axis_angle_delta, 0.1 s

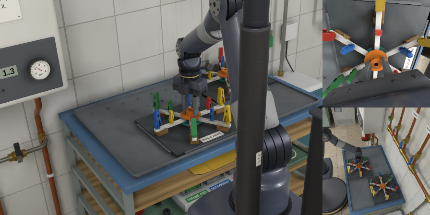R 483 -68 64, -1 1 -100, -93 -36 1, 31. Base. Camera -599 648 772, 77 -43 -47, -51 -86 -6

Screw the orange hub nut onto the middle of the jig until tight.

position: 0.0 0.0 0.0; rotation: -0.01 0.02 -1.00 26.5; gripper: 0.0
base: 0.0 0.0 0.0
